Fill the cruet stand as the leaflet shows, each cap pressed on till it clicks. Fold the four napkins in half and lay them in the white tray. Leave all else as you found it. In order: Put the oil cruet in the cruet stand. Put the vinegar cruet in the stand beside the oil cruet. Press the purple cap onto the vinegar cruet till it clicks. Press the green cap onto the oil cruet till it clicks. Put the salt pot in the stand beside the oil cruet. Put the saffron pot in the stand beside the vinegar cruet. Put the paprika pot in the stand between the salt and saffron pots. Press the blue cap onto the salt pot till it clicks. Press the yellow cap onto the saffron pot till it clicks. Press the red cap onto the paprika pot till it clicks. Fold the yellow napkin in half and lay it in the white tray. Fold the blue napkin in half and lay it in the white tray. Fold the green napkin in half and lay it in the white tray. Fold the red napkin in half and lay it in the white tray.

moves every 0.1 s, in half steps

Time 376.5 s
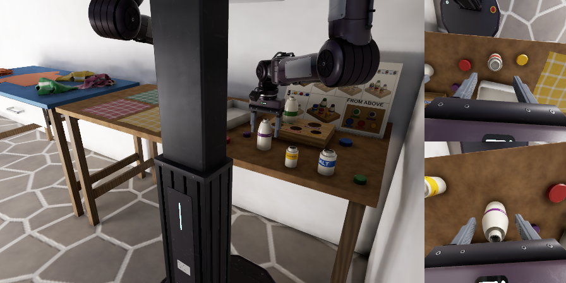C524 R545593475501600500416501554076e566519390 L485572497500600500416500555070e445498421

R499528497e504502508
R499514497e502500504
Re499500502
hold
R498498499499500502500
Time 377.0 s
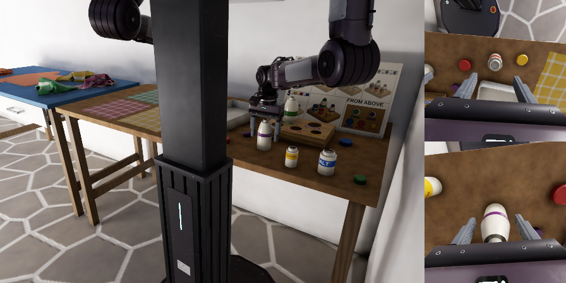C524 R545597475500600500416500554076e567519391 L485572497500600500416500555070e445498421

hold
hold
R499500497500500500460
R499498497501500498460
R501498498501500498460
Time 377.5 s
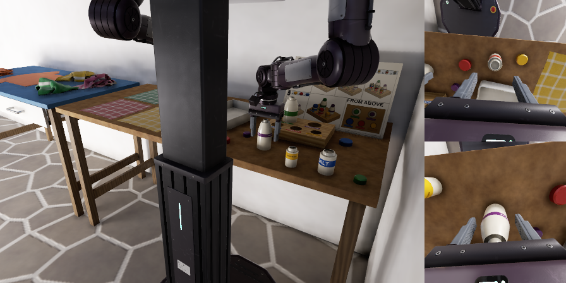C524 R545596475500600500416500554076e567519391 L485572497500600500416500555070e445498421

hold
hold
R498500499500500500460
R499500497500500500460
R499500497502500501490
